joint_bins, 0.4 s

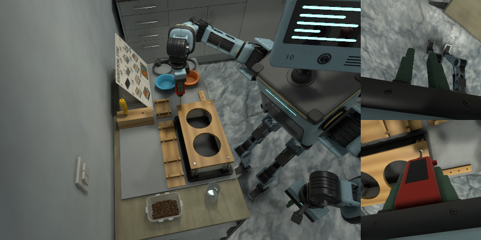R joints 141 57 -90 101 -71 108 -112, 468 -319 1113, -2 2 -100, -35 -94 -1, 42. L joints 153 68 -109 119 109 -96 50, 410 335 1052, 0 0 -100, 0 -100 0, 22. Torso joints 403. Base. Camera 834 319 1858, -29 -51 -81, -86 52 -2

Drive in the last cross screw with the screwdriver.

128 129 129 130 129 129 129 74 128 128 128 128 128 128 128 50 128 128 128 128
